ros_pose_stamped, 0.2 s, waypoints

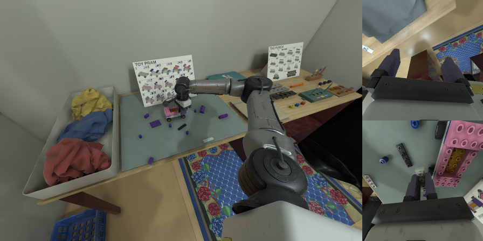R 378 -580 95, 0 0 -100, 83 -56 0, 15. L 366 446 307, 0 0 -100, 0 -100 0, 94. Head -69 47. Camera 189 -74 593, 25 -63 -73, -93 -36 0
right_pose: {position: {x: 0.3780, y: -0.5797, z: 0.0949}, orientation: {x: -0.882, y: -0.471, z: 0.002, w: 0.001}}
right_gripper: {position: 0.0147}
left_pose: {position: {x: 0.3657, y: 0.4457, z: 0.3068}, orientation: {x: -1.000, y: 0.000, z: 0.000, w: 0.000}}
left_gripper: {position: 0.0940}
head: {pan: -1.198, tilt: 0.821}

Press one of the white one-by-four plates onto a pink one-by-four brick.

right_pose: {position: {x: 0.4199, y: -0.5879, z: 0.0919}, orientation: {x: -0.931, y: -0.364, z: 0.002, w: -0.003}}
right_gripper: {position: 0.0075}
left_pose: {position: {x: 0.3657, y: 0.4459, z: 0.3068}, orientation: {x: -1.000, y: 0.000, z: 0.000, w: 0.000}}
